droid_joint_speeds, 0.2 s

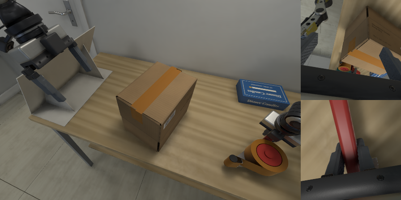R joints 74 77 -110 105 51 -57 -79, 383 -456 54, 21 -28 -94, -81 -58 -1, 22. L joints 88 59 -77 106 111 -90 -57, 409 198 308, -10 -36 -93, 96 -27 0, 110. Torso joints 471. Base. Head 0 49. Camera 119 0 561, 66 0 -75, 0 -100 0

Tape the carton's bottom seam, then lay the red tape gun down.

[-0.02, -0.01, 0.00, -0.06, 0.11, 0.05, -0.06, 1.00, 0.00, -0.01, 0.00, -0.01, 0.00, 0.00, 0.00, 0.00, 0.000, 0.000, 0.000, 0.00, 0.00, 0.00]
